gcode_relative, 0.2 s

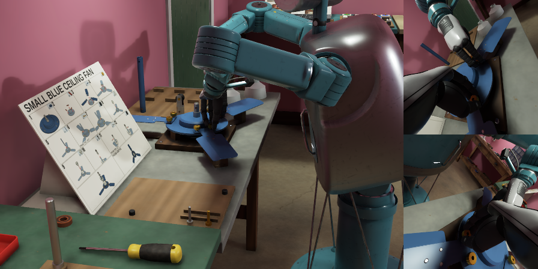R 466 -66 78, 0 -1 -100, -30 95 -1, 10, tips 15 34 123, 24 59 125, 6 59 124. L 466 55 77, 0 1 -100, -58 81 1, 10, tips 17 -35 123, 24 -59 124, 6 -60 124. Base. Camera 146 1512 616, 22 -91 -36, -97 -23 -2

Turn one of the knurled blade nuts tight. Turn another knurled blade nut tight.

T1 G91 G1 X-0.8 Y0.4 Z0.1 A-0.4 B0.2 C-13.9 S0.0
T1 M100 (thumb) 0.0 -0.9 1.0
T2 G91 G1 X0.5 Y-0.3 Z0.9 A-0.2 B-0.4 C-13.9 S0.0
